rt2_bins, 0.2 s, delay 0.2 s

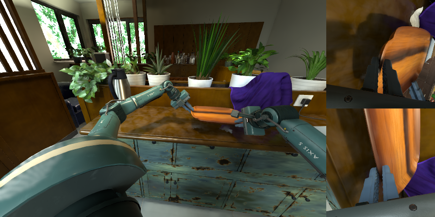R 649 201 941, 54 56 -63, 42 47 78, 8. L 587 440 944, 60 -42 -68, 44 -54 72, 9. Head 52 25. Camera 86 73 1231, 56 71 -42, 79 -61 0

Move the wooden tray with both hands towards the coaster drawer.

0 104 152 127 128 128 129 255 103 152 127 128 128 128 255 128 128
